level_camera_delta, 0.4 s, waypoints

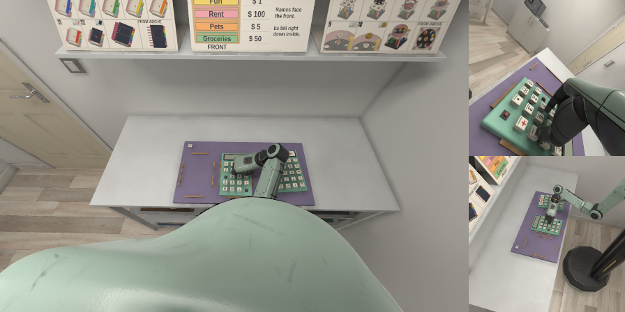R 34 837 414, -7 99 15, -100 -8 4, 20, tips 19 29 148, 20 83 150, 8 53 88, -13 48 79. Base. Camera 1754, 0 85 53, 100 0 0

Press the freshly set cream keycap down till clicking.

R500508499500500500501t500500500i500500500m500500502r500500500 B500500500
